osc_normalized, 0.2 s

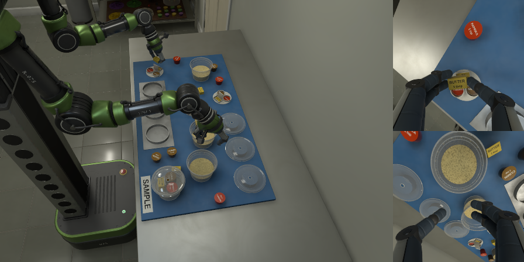R 602 -241 150, 11 13 -99, -85 53 -2, 45, tips 0 -31 145, 12 31 146, -12 31 146. L 453 365 86, 8 31 -95, 47 -85 -23, 28, tips 0 23 145, 12 -19 146, -12 -24 147. Base. Camera 425 -848 985, 12 61 -78, 98 -17 2

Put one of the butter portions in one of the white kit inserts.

[0.002, 0.000, -0.001, 0.000, 0.000, 0.000, 0.28, 0.000, 0.000, 0.000, 0.000, 0.000, 0.000, 0.000, 0.000, 0.000, 0.003, 0.002, -0.008, -0.005, 0.001, -0.004, 0.79, 0.000, 0.000, 0.000, 0.000, 0.000, 0.000, 0.000, 0.000, 0.000, 0.000, 0.000, 0.000]
